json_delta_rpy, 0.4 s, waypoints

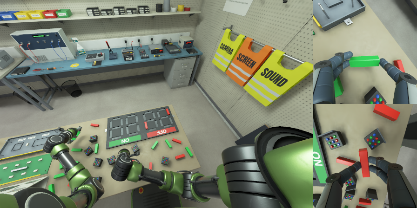R 287 133 875, 0 1 -100, -98 -19 0, 13, tips 0 -15 145, 12 15 146, -12 15 146. L 562 542 850, 38 33 -86, 78 -61 11, 64, tips 0 42 145, 12 -36 146, -12 -41 147. Base. Camera 108 -13 1626, 64 -12 -76, -19 -98 0

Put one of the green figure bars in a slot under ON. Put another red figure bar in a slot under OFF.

{"right": {"position": {"x": 0.1, "y": -0.1, "z": 0.1}, "grip": 0.00, "thumb": {"thumb_x": 0.0, "thumb_y": 10.9, "thumb_z": -4.1}, "index": {"index_x": 0.0, "index_y": -8.9, "index_z": -3.2}, "middle": {"middle_x": 0.0, "middle_y": -9.6, "middle_z": -3.7}}, "left": {"position": {"x": -0.1, "y": -2.5, "z": 0.7}, "rotation": {"roll": 12.1, "pitch": -3.9, "yaw": -16.3}, "grip": 0.39, "thumb": {"thumb_x": 0.0, "thumb_y": -4.0, "thumb_z": 0.0}, "index": {"index_x": 0.0, "index_y": 1.0, "index_z": 0.0}, "middle": {"middle_x": 0.0, "middle_y": 5.5, "middle_z": 0.0}}, "base": {"forward": 0.0, "left": -0.1, "turn_left": 0.0}}
